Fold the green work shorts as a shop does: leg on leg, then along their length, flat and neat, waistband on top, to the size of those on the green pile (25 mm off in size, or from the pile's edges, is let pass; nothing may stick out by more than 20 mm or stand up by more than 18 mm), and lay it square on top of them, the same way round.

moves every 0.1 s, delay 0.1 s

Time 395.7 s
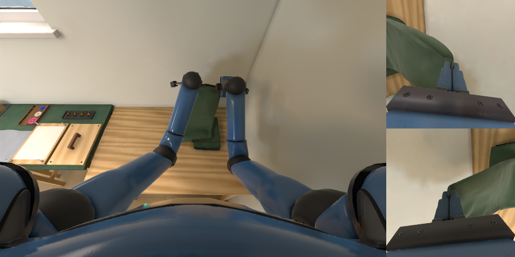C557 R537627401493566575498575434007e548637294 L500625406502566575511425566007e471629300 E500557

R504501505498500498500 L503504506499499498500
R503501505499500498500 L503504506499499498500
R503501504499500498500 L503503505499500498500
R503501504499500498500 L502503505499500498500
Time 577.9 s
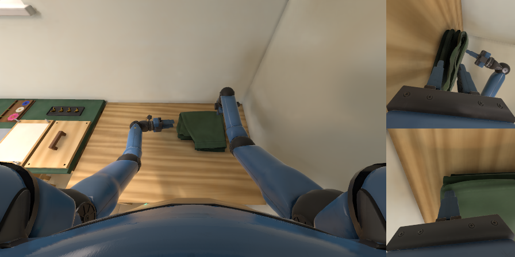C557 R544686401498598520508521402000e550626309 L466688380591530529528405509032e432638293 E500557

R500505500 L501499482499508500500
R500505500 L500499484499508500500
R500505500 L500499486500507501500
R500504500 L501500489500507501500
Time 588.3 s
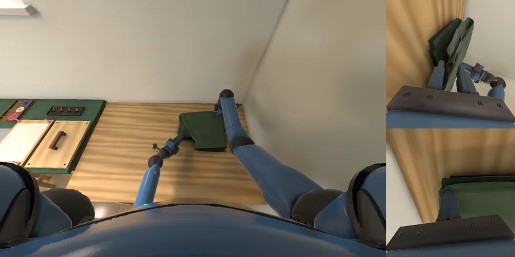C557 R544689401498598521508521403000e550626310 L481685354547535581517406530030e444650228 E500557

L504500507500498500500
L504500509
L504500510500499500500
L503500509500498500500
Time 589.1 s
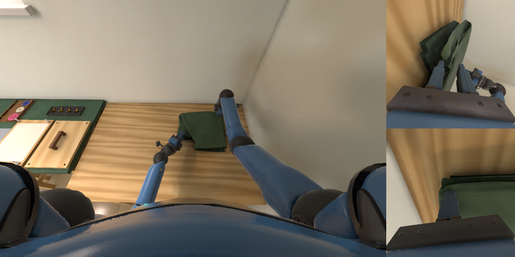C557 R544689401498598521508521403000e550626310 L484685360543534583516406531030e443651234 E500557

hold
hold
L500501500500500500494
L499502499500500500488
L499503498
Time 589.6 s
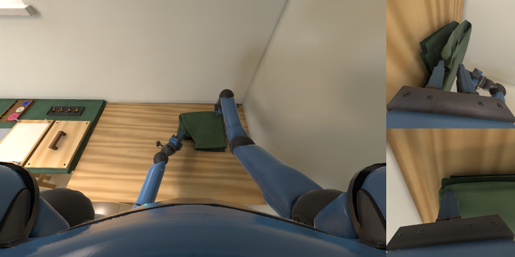C557 R544689401498598521508521403000e550626310 L484685360543534584516406530030e443651234 E500557

L499503498500500500486
L499503498
L499503499500500500496
L499502499
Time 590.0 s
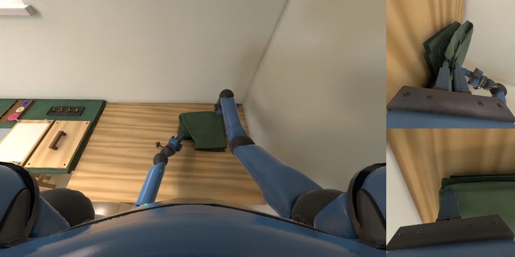C557 R544689401498598521508521403000e550626310 L483686359543534584516406530006e443651233 E500557

L499502499500500501495
L500502499
hold
hold
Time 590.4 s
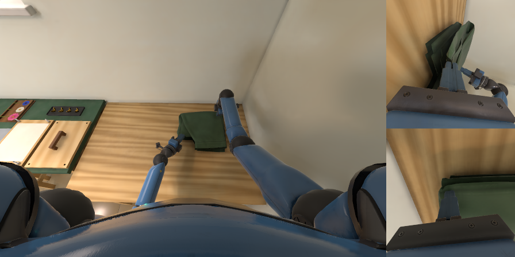C557 R544689401498598521508521403000e550626310 L483687358543535584516406530002e443651233 E500557

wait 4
L499498500
L498497500
L498496500
L497496500
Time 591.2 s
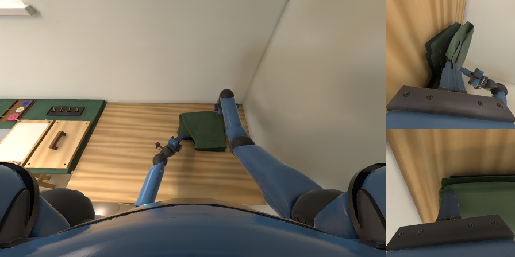C557 R544689401498598521508521403000e550626310 L482686358543535584516406530002e443651232 E500557

L496497500
L496499501500502500500
L494499501
L493499501500502499500
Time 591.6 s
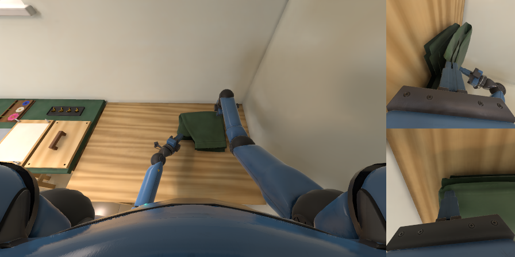C557 R544689401498598521508521403000e550626310 L481685358544535583517406530002e444651232 E500557

L492499501500502500500
L493499501500502500500
L494499501500502500500
L495500500500502500500
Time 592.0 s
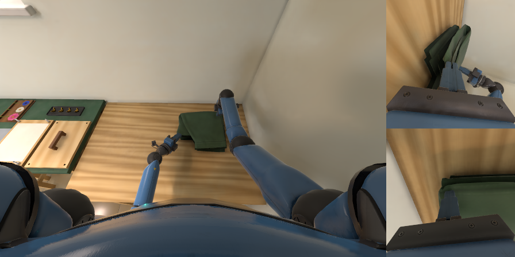C557 R544689401498598521508521403000e550626310 L478685359547534581517406530002e445651233 E500557

L497500500
hold
hold
L498501499
L498502499
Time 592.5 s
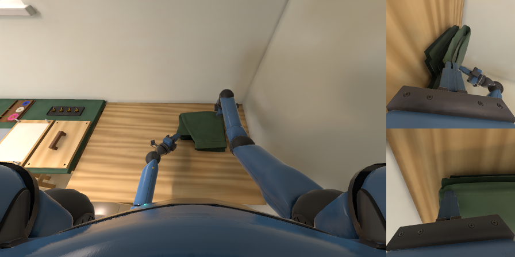C557 R544689401498598521508521403000e550626310 L477685359548534581518406529002e445651233 E500557

L498502499
L498502500500500500510
L499501500500500500506
L499499500500500500510
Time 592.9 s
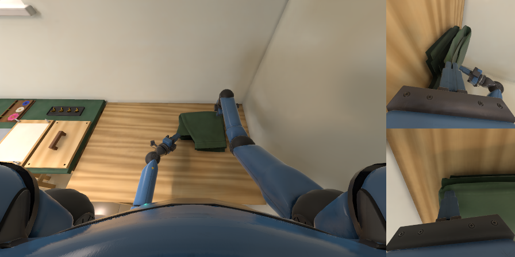C557 R544689401498598521508521403000e550626310 L476686359549534580518406529002e445651233 E500557

L500497500
L500497501
hold
hold
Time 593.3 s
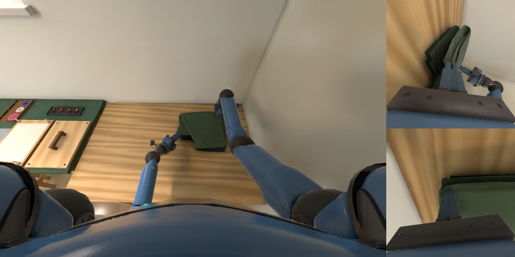C557 R544689401498598521508521403000e550626310 L477685359549534580518406529002e445651233 E500557

L499500499
L498500497501501500500
L498501495
L497502494501501499500
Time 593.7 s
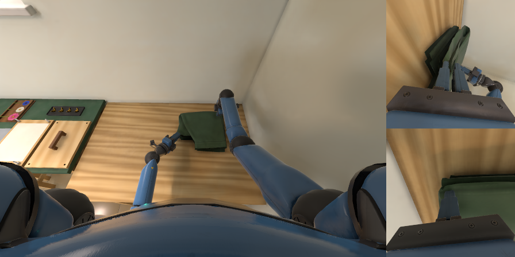C557 R544689401498598521508521403000e550626310 L476685358549533580518406528012e446651232 E500557

L496501493
L495501493501501500503
L495501493501501500500
L495500493501501499509
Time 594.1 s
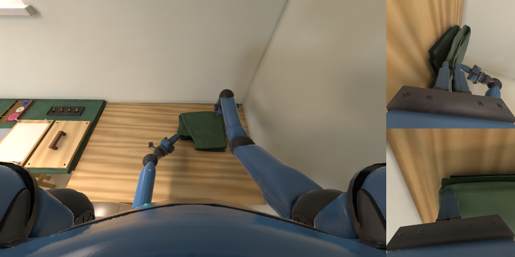C557 R544689401498598521508521403000e550626310 L474685355551532580518405527012e446650230 E500557

R499500499 L495500493501502499500
R497497499 L494500493501502499507
R495494500 L494500493501502499500
R493490500 L493499493502503499508
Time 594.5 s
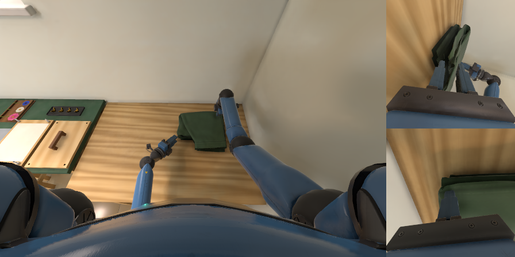C557 R544688401498598521508521403000e550626309 L472686352553530579517405525028e447650228 E500557

R492486500 L492499493502503499500
R492484500 L492499493501502499507
R492484500 L493498493501502499500
R492486500 L494498494502502499507
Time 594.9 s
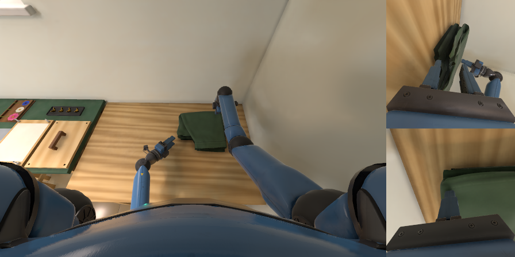C557 R540682401498598521508521403000e548626309 L468685348557527578516404522043e450650227 E500557

R493489500 L495499495502502499500
R495491500 L496499496501502499500
R498495500
R499498500
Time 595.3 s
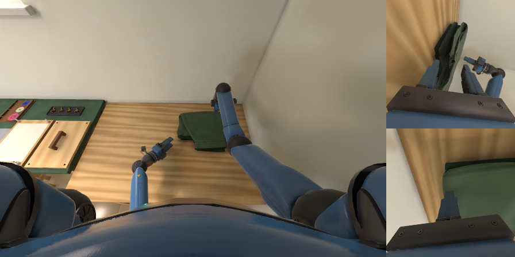C557 R537677401498598521508521403000e547625310 L466684346559525577516403519050e451650227 E500557

hold
hold
R498503502500501500500
R495507504500502500500 L500500499
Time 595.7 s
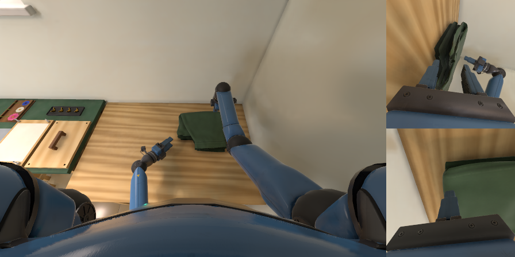C557 R537678401498598521508521402000e546625310 L466684347559525576516403519050e451650227 E500557

R494510505500502500500
R495511504500502500500 L500500500
R497512503
R499513502
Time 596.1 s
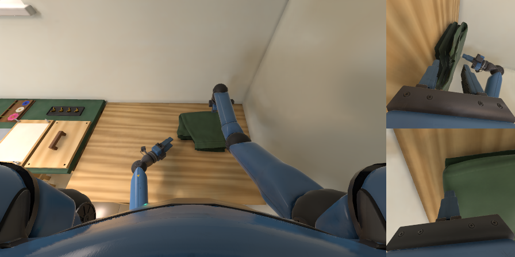C557 R535682403499598521505521402000e545623312 L466685346559525576516403519050e451650226 E500557

R500515501
R500515501
R500512500
R500508500
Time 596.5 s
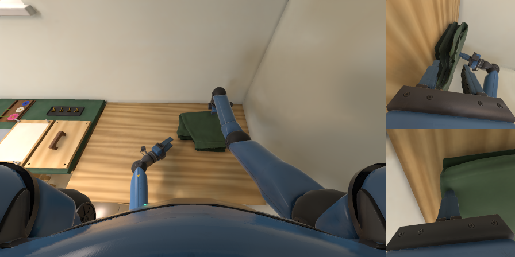C557 R534688404499598521505521402000e545622313 L466685346559525577516403519050e451650227 E500557

hold
R501505500
hold
R501504500
R501497499
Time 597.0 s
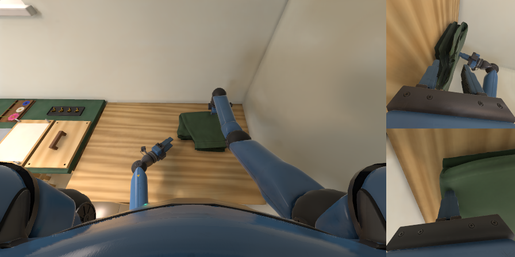C557 R535689404499598521505521402000e545621314 L466685347559525577516403519050e451650227 E500557

R501489499
R500483500
R498481500
R489488499
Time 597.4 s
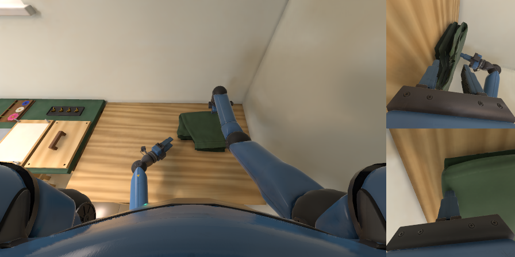C557 R535685404499598521505521402000e545622312 L466685346559525576516403519050e451650226 E500557

R479496499
R475499500
R476500500
R485504501
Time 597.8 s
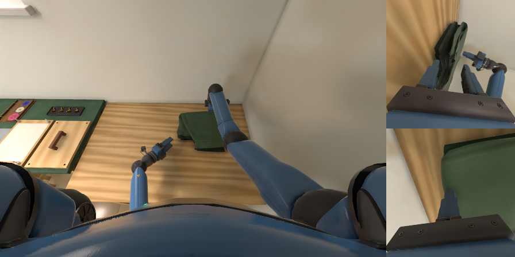C557 R526682404499598521505521402000e541621313 L466685346559525577516403519050e451650227 E500557

R495509500
R501513500
R501516500
R500514501
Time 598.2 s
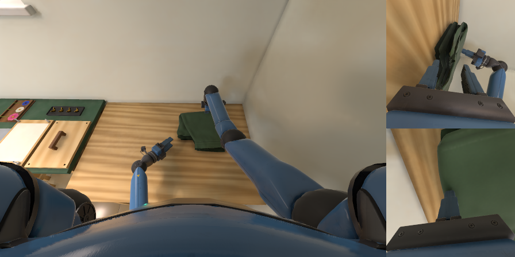C557 R523686404499598521505521402000e540619314 L466685346559525576516403519050e451650227 E500557

R500510501
R500508499
hold
hold
